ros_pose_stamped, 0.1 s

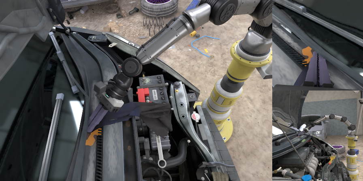R 717 333 975, 69 50 -53, 60 -80 3, 2. Camera 528 547 1458, 5 -57 -82, -99 8 -11
pose: {position: {x: 0.7170, y: 0.3331, z: 0.9749}, orientation: {x: -0.826, y: -0.284, z: -0.466, w: 0.142}}
gripper: {position: 0.0023}

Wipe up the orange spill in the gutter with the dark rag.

pose: {position: {x: 0.7177, y: 0.3478, z: 0.9699}, orientation: {x: -0.827, y: -0.285, z: -0.464, w: 0.142}}
gripper: {position: 0.0000}
